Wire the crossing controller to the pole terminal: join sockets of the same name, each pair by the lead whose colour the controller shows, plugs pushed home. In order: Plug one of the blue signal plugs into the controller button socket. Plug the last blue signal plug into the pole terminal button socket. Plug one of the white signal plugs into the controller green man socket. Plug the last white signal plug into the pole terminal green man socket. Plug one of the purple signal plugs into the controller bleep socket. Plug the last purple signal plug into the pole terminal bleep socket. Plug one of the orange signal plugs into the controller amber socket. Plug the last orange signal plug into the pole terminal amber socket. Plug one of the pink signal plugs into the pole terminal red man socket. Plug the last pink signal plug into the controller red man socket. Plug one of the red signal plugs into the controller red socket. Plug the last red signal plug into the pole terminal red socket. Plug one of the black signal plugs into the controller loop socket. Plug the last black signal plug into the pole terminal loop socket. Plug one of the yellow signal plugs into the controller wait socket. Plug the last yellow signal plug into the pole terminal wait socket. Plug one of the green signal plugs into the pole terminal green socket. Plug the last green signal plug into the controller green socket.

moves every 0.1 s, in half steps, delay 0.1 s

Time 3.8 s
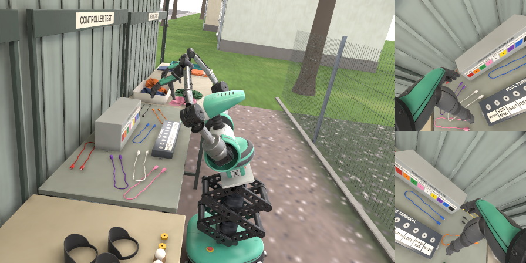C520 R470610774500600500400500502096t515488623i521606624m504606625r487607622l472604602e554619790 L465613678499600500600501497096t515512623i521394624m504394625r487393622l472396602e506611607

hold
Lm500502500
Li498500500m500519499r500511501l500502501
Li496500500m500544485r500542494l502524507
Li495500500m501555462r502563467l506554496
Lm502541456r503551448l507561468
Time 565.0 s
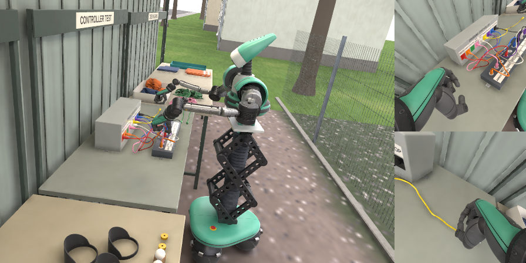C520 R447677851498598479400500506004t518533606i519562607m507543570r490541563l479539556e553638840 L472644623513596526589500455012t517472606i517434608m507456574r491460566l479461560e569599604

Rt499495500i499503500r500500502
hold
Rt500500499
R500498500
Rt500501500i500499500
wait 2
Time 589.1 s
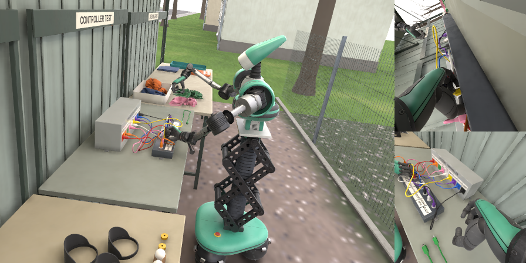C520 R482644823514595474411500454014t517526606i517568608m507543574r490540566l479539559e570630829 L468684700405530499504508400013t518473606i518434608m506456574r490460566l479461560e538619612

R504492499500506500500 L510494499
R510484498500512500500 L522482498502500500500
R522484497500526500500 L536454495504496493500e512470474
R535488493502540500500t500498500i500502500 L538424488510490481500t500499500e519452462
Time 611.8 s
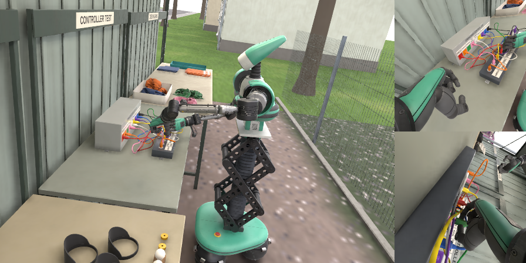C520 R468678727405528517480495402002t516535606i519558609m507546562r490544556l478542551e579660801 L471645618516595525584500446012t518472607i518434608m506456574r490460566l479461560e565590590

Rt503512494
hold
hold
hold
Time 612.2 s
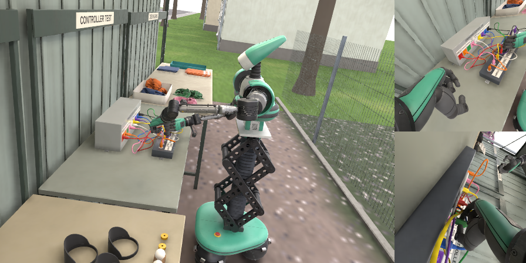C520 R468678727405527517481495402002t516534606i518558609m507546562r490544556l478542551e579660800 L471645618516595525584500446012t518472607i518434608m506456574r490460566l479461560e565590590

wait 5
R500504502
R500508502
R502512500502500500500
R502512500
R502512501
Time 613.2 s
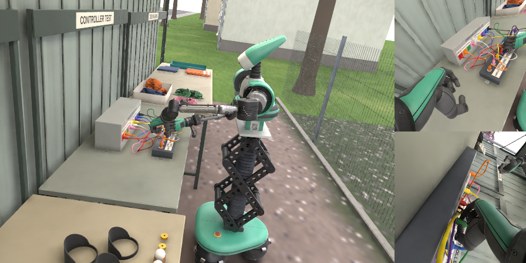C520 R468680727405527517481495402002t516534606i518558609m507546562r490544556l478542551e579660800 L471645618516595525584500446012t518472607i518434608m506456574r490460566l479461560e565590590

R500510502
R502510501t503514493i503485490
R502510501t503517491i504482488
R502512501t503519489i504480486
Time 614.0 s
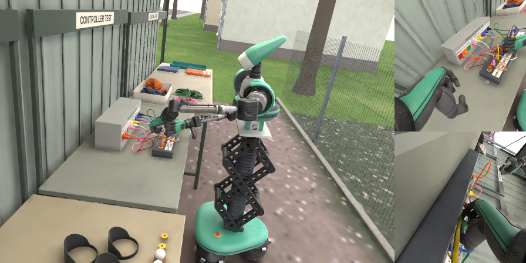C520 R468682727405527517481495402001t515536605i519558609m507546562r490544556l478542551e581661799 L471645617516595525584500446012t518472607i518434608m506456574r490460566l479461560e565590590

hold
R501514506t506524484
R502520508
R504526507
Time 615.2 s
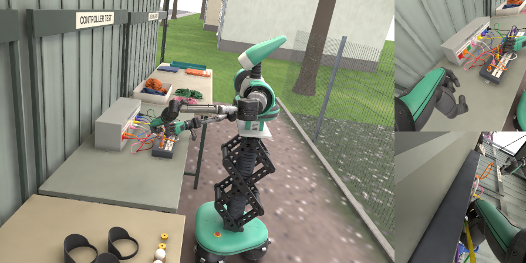C520 R468684728405527516481493402000t514538604i518559609m507546562r490544556l478542551e582662798 L471645617516595525584500446012t518472607i518434608m506456574r490460566l479461560e565590590

R500494500t505513493i504482488m500499504r500499502l500499501
R500494500t504500501i501497496m500499506r500498506l501498505
Rt502492502i499506498m500499508l501498508
Rt501491503i499508498m499500506
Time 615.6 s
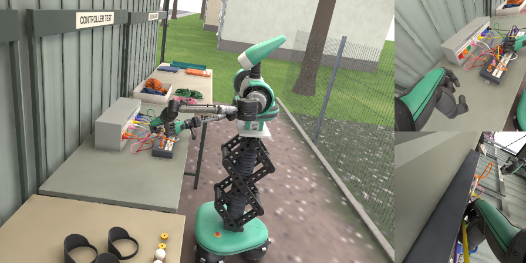C520 R468684728406529517481495402002t516535605i518560609m507544567r490542560l479540554e581661799 L471645618516595525584500446012t518472607i518434608m506456574r490460566l479461560e565590590

Rt501490503i499507499m499500505r500500502
Rt501493501m500500502r500500502l500500502
Rt501496499m500500502r500500502
Ri499503501r500500502
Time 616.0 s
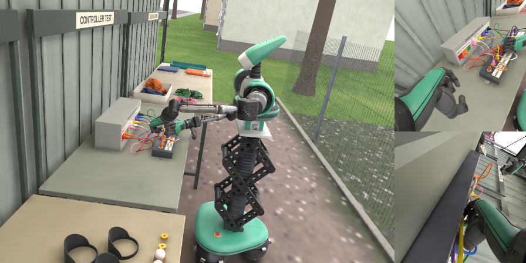C520 R469683728406528517481495402013t518527607i517566607m506544573r490542563l479539559e581661799 L471644618516595525584500446012t518472607i518434608m506456574r490460566l479461560e565590590

R498500500m500499501
R500498500r500499501
R506492500t500498500m500500501r500499501
R515482500
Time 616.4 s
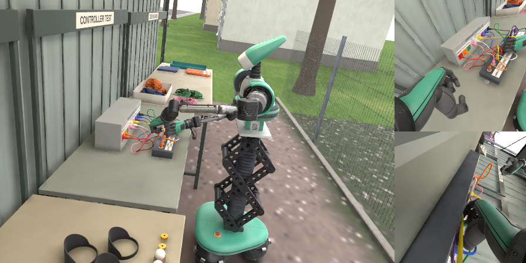C520 R469683728406528517481495402014t518526606i517567607m506543574r490541565l479539560e581661799 L471645618516595525584500446012t518472607i518434608m506456574r490460566l479461560e565590590

R529462499
R541440498t499501500
R545418499497502497500t499502501i500498500
R540404502494504493500
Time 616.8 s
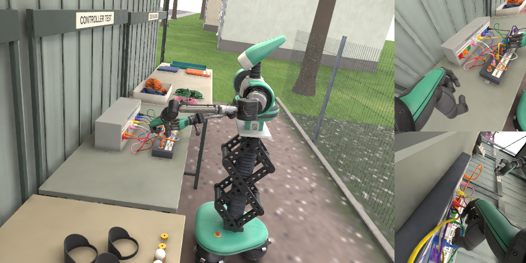C520 R476671728406529517481495402015t517526606i517568608m506544574r490541565l479539560e582658806 L471645618516595525584500446012t518472607i518434608m506456574r490460566l479461560e565590590

R527406508488508485500t500502500
R514420513484512479500i500499500
R505444511487510481500i500499500
R502466508491506488500
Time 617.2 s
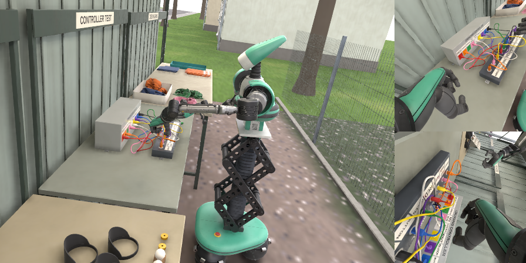C520 R481656729411540520474489404013t517528606i517567608m506544574r490541565l479539560e579654810 L471645618516595525584500446012t518472607i518434608m506456574r490460566l479461560e565590590

R501486504
R500494502500502498500
hold
hold
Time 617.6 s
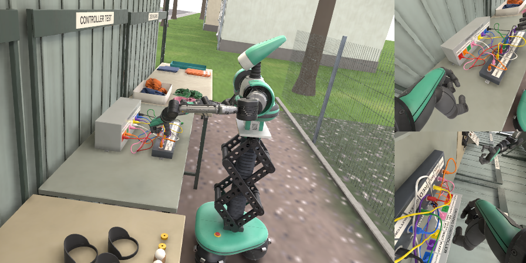C520 R481654730413545520472488405012t517528606i517566608m506544574r490541565l479539560e576653810 L471645618516595525584500446012t518472607i518434608m506456574r490460566l479461560e565590590

R500492508497502497500
R499482521494504493500
R497474538487510483500
R497472554479514472500
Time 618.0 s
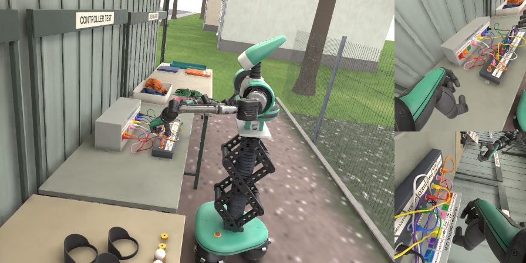C520 R481652733415548521469487406012t517528606i517566608m506544574r490541565l479539560e576652811 L471645617516595525584500446012t518472607i518434608m506456574r490460566l479461560e565590590

R495472580474518463500
R496474598471520458500
R496478614471522458500
R497482625471520460500
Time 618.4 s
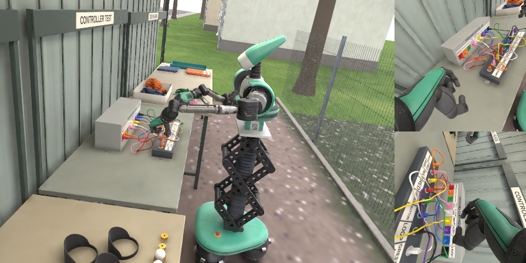C520 R481647750434573519453479414012t517528606i517566608m506544574r490541565l479539560e575645820 L471645617516595525584500446012t518472607i518434608m506456574r490460566l479461560e565590590

R498486629474520461500
R497488627474518463500
R495490627474518463500
R496492629474518463500
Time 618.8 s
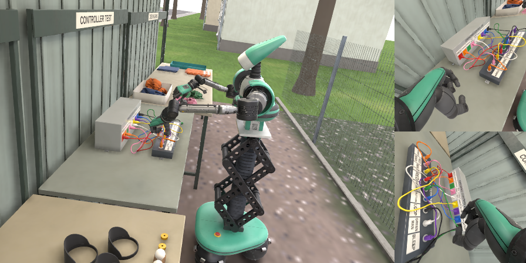C520 R481645776458590510436479426012t517528606i517566608m506544574r490541565l479539560e582630833 L471645618516595525584500446012t518472607i518434608m506456574r490460566l479461560e565590590

R496494629474520461500
R495498627471520460500
R496500623471522458500
R496500614471522458500
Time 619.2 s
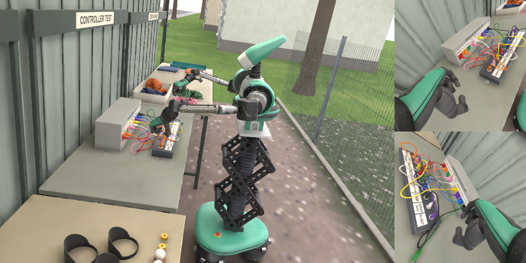C520 R481644803485599495422485440012t517528606i517566608m506544574r490541565l479539560e585621837 L471645618516595525584500446012t518472607i518434608m506456574r490460566l479461560e565590590

R497502594474520461500
R495504571477516465500
R498504548483512475500
R500504531490508486500
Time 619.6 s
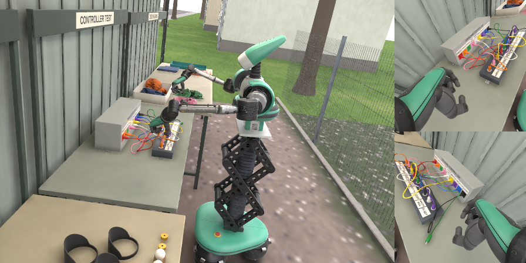C520 R481644820510597476412497452012t517528606i517566608m506544574r490541565l479539560e578620836 L471645618516595525584500446012t518472607i518434608m506456574r490460566l479461560e565590590

R500504515498504492500
hold
R500498500
hold
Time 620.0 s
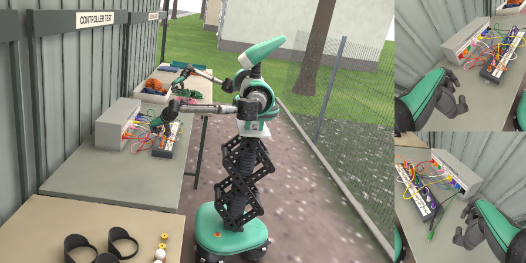C520 R481644823514596474411500454012t517528606i517566608m506544574r490541565l479539560e574620835 L471645618516595525584500446012t518472607i518434608m506456574r490460566l479461560e565590590

hold
B502494500
B506485500
B510473500
B513462500
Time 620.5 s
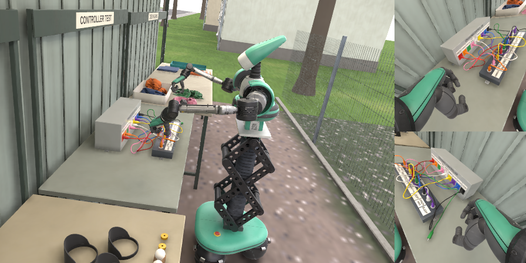C520 R481644824513596474411500454012t517528606i517566608m506544574r490541565l479539560e574620838 L470645619516595526584501446012t518472607i518434608m506456574r490460566l479461560e564590592

B517452500
R500504508498500500500 B520445500
R499502504 B521440500
B522437500
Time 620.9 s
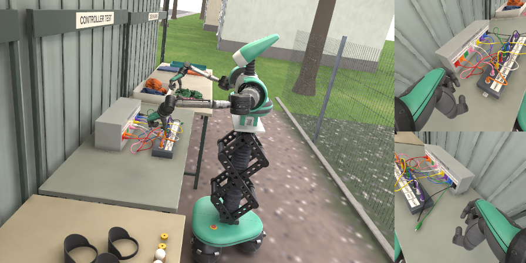C520 R475644844513596474411500454012t517528606i517566608m506544574r490541565l479539560e568620857 L464645639516595525584500446012t518472607i518434608m506456574r490460566l479461560e558590611

B523436500
B523437500
B521440500
B520446500
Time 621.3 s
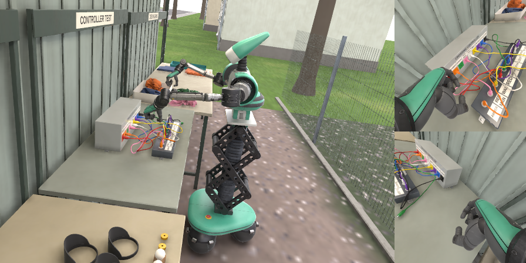C520 R466645871513596474411500454012t517528606i517566608m506544574r490541565l479539560e560620884 L456645666516595525584500446012t518472607i518434608m506456574r490460566l479461560e550590638

B517453500
B514462500
B510472500
B506483500
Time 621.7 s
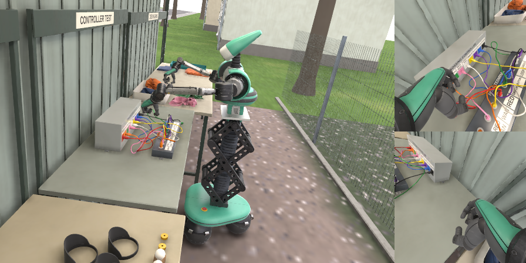C520 R460645893513595473411500454012t517528606i517566608m506544574r490541565l479539560e554620904 L450644687516596525584500446012t518472607i518434608m506456574r490460566l479461560e544590659

hold
hold
hold
hold
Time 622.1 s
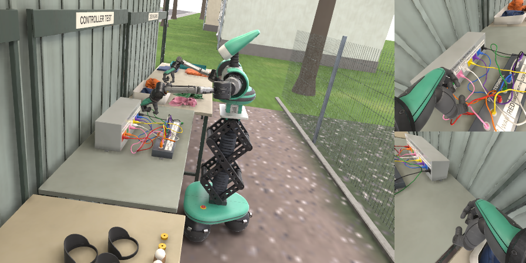C520 R459644896513596474411500454012t517528606i517566608m506544574r490541565l479539560e552620909 L449645691516595525584500446012t518472607i518434608m506456574r490460566l479461560e543590663

hold
hold
hold
hold
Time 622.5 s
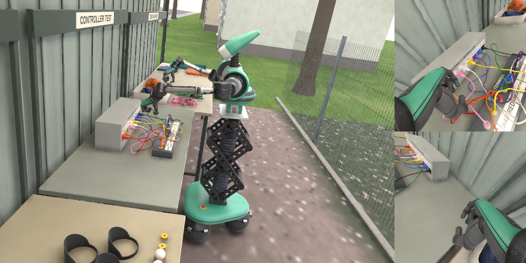C520 R459645896513596474411500454012t517528606i517566608m506544574r490541565l479539560e552620909 L448645691516595525584500446012t518472607i518434608m506456574r490460566l479461560e543590663

hold
hold
hold
E512501
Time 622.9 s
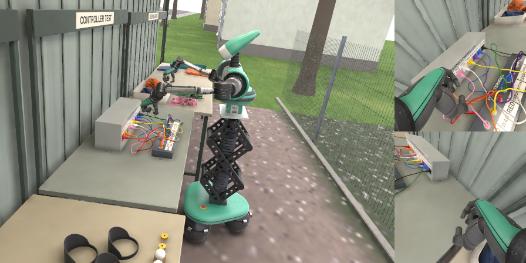C520 R459644896513596474411500454012t517528606i517566608m506544574r490541565l479539560e552620909 L449645691516595525584500446012t518472607i518434608m506456574r490460566l479461560e543590663

E539502
E571504
E595505
E598506
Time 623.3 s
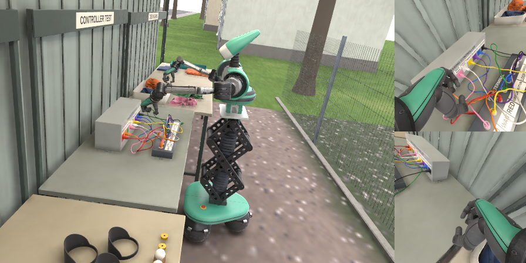C520 R459645896513596474411500454012t517528606i517566608m506544574r490541565l479539560e552620909 L449645691516595525584500446012t518472607i518434608m506456574r490460566l479461560e543590663

E579505
hold
hold
hold
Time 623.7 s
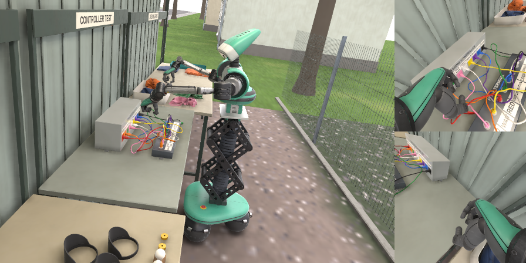C520 R459645896513596474411500454012t517528606i517566608m506544574r490541565l479539560e552620909 L449645691516595525584500446012t518472607i518434608m506456574r490460566l479461560e543590663

hold
hold
hold
hold
L505494512
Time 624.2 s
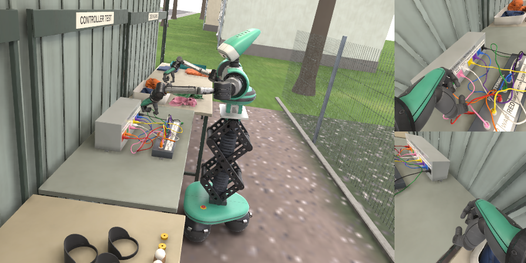C520 R459645896513596474411500454012t517528606i517566608m506544574r490541565l479539560e552620909 L449645691516595525584500446012t518472607i518434608m506456574r490460566l479461560e543590663

L512490526500502500500
L521488553500508500500
L529490578500512500500
L539492599498512501500
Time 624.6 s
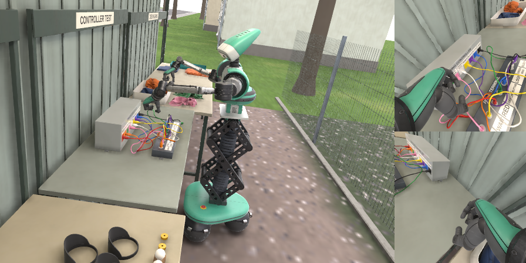C520 R459645896513596474411500454012t517528606i517566608m506544574r490541565l479539560e552620909 L452643699517595525582500443012t518472607i518434608m506456574r490460566l479461560e545590662

L544496609498510501500
L545500613500510500500
L545502613500510500500
L545506613500510500500e488488505
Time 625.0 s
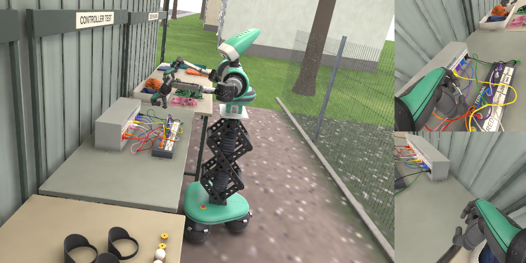C520 R459645896513596474411500454012t517528606i517566608m506544574r490541565l479539560e552620909 L462643724518596522577500436012t518472607i518434608m506456574r490460566l479461560e546591662

L545506613500508500500t499502500i499499500e481484510
L545508613502508501500e472480511
L545514613500508500500i500499500
L543514612500508500500
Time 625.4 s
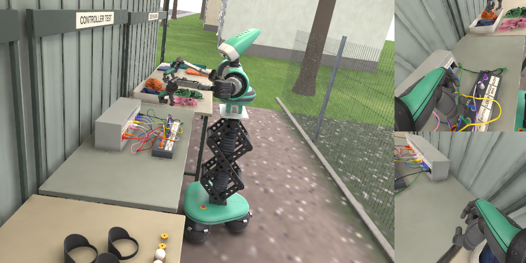C520 R459645896513596474411500454012t517528606i517566608m506544574r490541565l479539560e552620909 L470644745519596521573500432014t517474607i517433608m506456574r490460566l479461560e543588663

L545518613500508500500
L546520611502508501500
L544524610502508501500
L542528610499508502500
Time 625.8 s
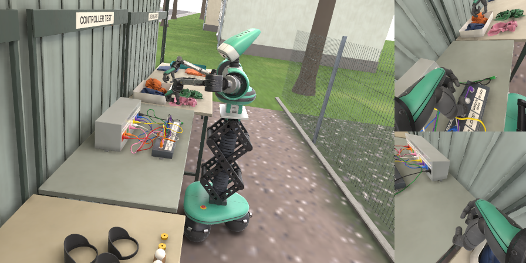C520 R459645896513596474411500454012t517528606i517566608m506544574r490541565l479539560e552620909 L479648768521596519569500427014t517474607i517432608m506456574r490460566l479461560e531583670

L542534610499508502500
L540542608501508502500
L538550603502508501500
L534562593500510500500
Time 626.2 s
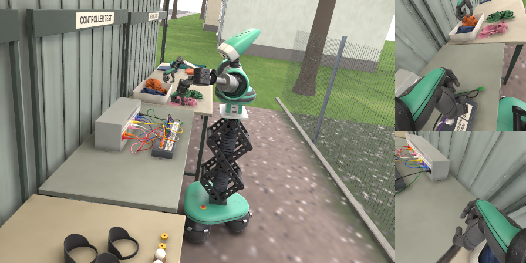C520 R459645896513596474411500454012t517528606i517566608m506544574r490541565l479539560e552620909 L489656791522596518563500423014t517474607i517432608m506456574r490460566l479461560e514580684

L530576582499510502500
L518594558501506502500
L507608535
L497610510e488580522
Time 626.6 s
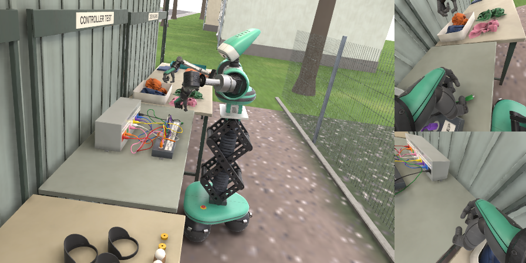C520 R459645896513596474411500454012t517528606i517566608m506544574r490541565l479539560e552620909 L495673807523596516558500419014t517474607i517432608m506456574r490460566l479461560e501590700

L491600496e498570514
L487572493
L493546494
L497522497
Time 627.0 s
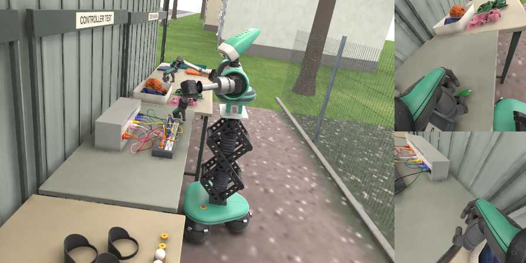C520 R459644896513596474411500454012t517528606i517566608m506544574r490541565l479539560e552620909 L494691807523596516558500419014t517474607i517432608m506456574r490460566l479461560e500604704

hold
hold
hold
L500502500500504500500
L499504502500510500500
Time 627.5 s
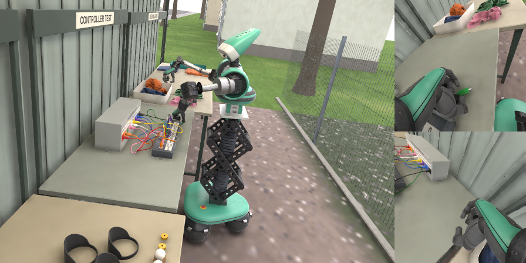C520 R459645896513596474411500454012t517528606i517566608m506544574r490541565l479539560e552620909 L493693807522596516558500419014t517474607i517432608m506456574r490460566l479461560e500606704

L499508504500516500500
L500510506500520500500
L500510506500520500500
L501510504500518500500
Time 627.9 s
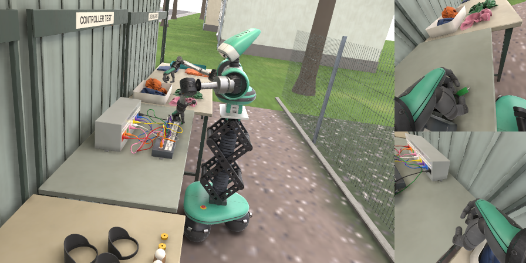C520 R459645896513596474411500454012t517528606i517566608m506544574r490541565l479539560e552620909 L493695807524596514548500412014t517474607i517432608m506456574r490460566l479461560e498602708

L499510502502512501500
L500510500502506501500
L500510500
L500510500r499500500
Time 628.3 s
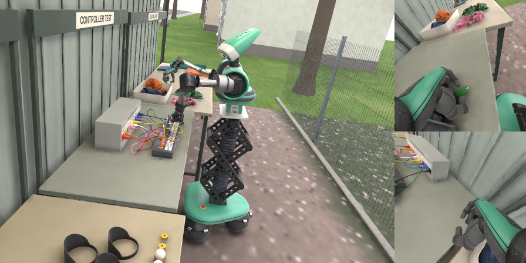C520 R459645896513596474411500454012t517528606i517566608m506544574r490541565l479539560e552620909 L493697808525596513541501409014t517474607i517432608m506456574r490460566l479461560e496597714

L500512500
L502512501
L502512501
L501510498
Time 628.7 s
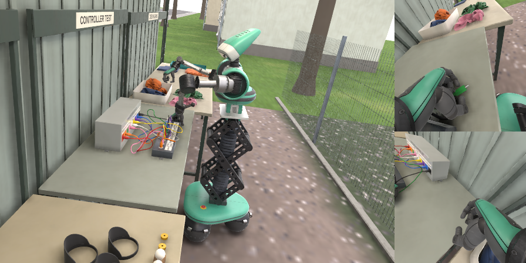C520 R459645896513596474411500454012t517528606i517566608m506544574r490541565l479539560e552620909 L493700808525596512542501409015t517474607i517432608m506456574r489460566l478461560e496600715

L499510498
L500500500r501499500
L500498500
hold
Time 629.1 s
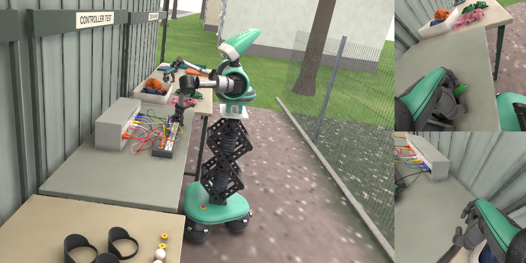C520 R459645896513596474411500454012t517528606i517566608m506544574r490541565l479539560e552620909 L493700808525596512542501409014t517474607i518432608m506456574r490459566l479461560e496600715

hold
Lr500501500
hold
Lt500495500i500505500
hold
Li500505500
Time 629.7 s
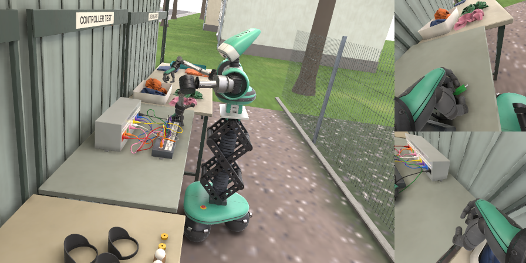C520 R459645896513596474411500454012t517528606i517566608m506544574r490541565l479539560e552620909 L493700808525596513542501409011t517472607i517435608m506456574r490460566l479461560e496600715

Li501505500
Lt501499500i501505500
Lt501498500i501505500
Lt500498498i500504498
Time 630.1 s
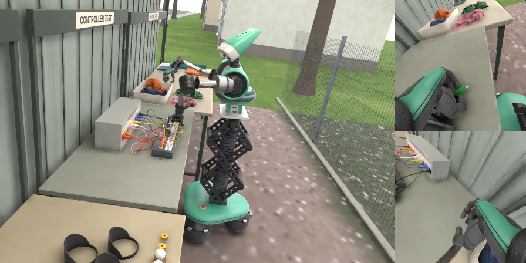C520 R459645896513596474411500454012t517528606i517566608m506544574r490541565l479539560e552620909 L493700808525596513542501409006t517469607i518440609m506456574r490460566l479461560e496600715

Lt501487493i502513492m500500498r500499498l500500498
Lt503477487i505521485m500500497r500500497l501500497
Lt503474484i505523483m500500497
L500500500i505522485m500500497r500500497l501499497
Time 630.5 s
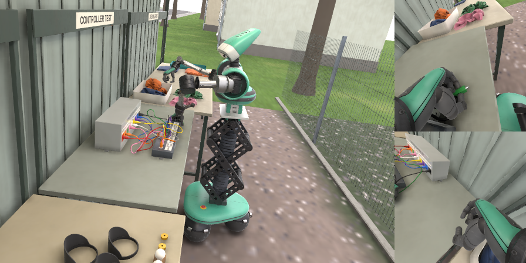C520 R459645896513596474411500454012t517528606i517566608m506544574r490541565l479539560e552620909 L493700808525596513542501409002t517467606i519443606m506456572r490460563l479461558e496600715

Lm500500497r500500497
Lm500500497l500500498
Lt505475484i505522485m500500497r500500497l500500498
hold
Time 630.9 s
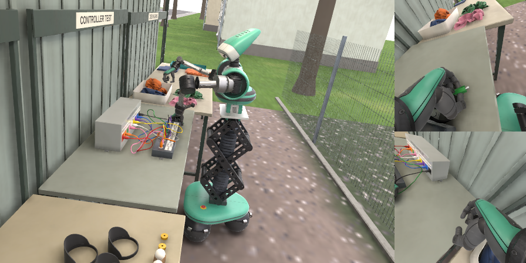C520 R459645896513596474411500454012t517528606i517566608m506544574r490541565l479539560e552620909 L493700808525596513542501409001t516466606i519443606m506456569r491460561l479460555e496600715

Lt505475483i505523484m500500497r499499497l500499498
hold
Lm500500497l500499498
hold
Li505524484m500499498r500499499l500499499
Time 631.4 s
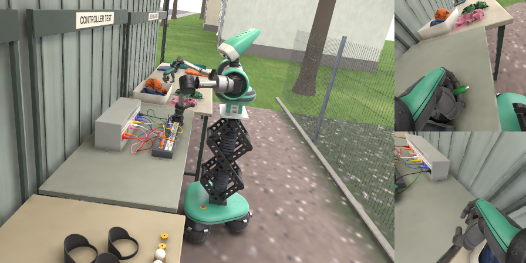C520 R459645896513596474411500454012t517528606i517566608m506544574r490541565l479539560e552620909 L493700808525596513542501409001t517466606i519443607m506456564r490459557l478459552e496600715

hold
L500496500
L501482504498496499500i505524483r500498499
L499460510499490498500
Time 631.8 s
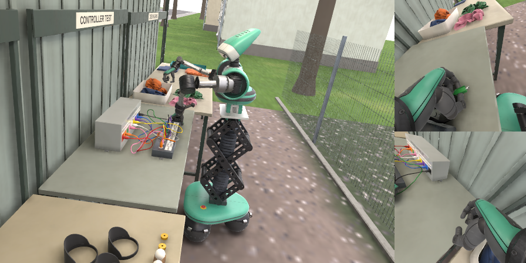C520 R459645896513596474411500454012t517528606i517566608m506544574r490541565l479539560e552620909 L493699808525596512542501409001t517466607i519443607m506455563r490458556l478458551e496600715

L493430513501478498500
L485404511501464498500
L478386507499452498500e516488455
L475378502499450498500e512470468
